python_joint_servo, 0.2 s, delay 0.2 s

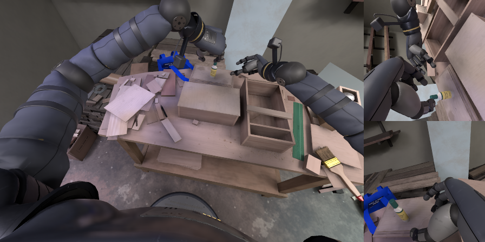R joints 64 44 -65 94 -133 38 -88, 686 -114 948, 27 76 -59, 95 -31 4, 40, tips 15 9 124, 16 84 125, 6 43 74, -10 41 65, -21 39 58. L joints 79 27 -62 98 68 -67 -31, 604 6 1023, 58 4 -82, -6 100 0, 17, tips 15 -24 124, 15 -69 126, 6 -43 74, -10 -40 66, -22 -39 59. Torso joints 616. Camera 120 13 1316, 56 11 -82, 19 -98 0
right.servo_j([1.116, 0.764, -1.132, 1.637, -2.328, 0.657, -1.534])
right.gripper.move(0.040)
right.move_thumb(0.015, 0.009, 0.124)
right.move_index(0.016, 0.084, 0.125)
right.move_middle(0.006, 0.043, 0.074)
right.move_ring(-0.010, 0.041, 0.065)
right.move_little(-0.021, 0.039, 0.058)
left.servo_j([1.378, 0.472, -1.082, 1.714, 1.184, -1.164, -0.548])
left.gripper.move(0.017)
left.move_thumb(0.015, -0.024, 0.124)
left.move_index(0.015, -0.069, 0.126)
left.move_middle(0.006, -0.043, 0.074)
left.move_ring(-0.010, -0.040, 0.066)
left.move_little(-0.022, -0.039, 0.059)
torso.move(0.616)

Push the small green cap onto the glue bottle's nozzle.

right.servo_j([1.127, 0.838, -1.125, 1.721, -2.291, 0.679, -1.527])
right.move_thumb(0.016, 0.009, 0.124)
right.move_index(0.016, 0.085, 0.125)
right.move_ring(-0.010, 0.040, 0.066)
right.move_little(-0.022, 0.039, 0.059)
left.servo_j([1.379, 0.472, -1.082, 1.712, 1.184, -1.165, -0.549])
left.move_middle(0.006, -0.044, 0.074)
left.move_ring(-0.010, -0.041, 0.065)
left.move_little(-0.021, -0.039, 0.059)
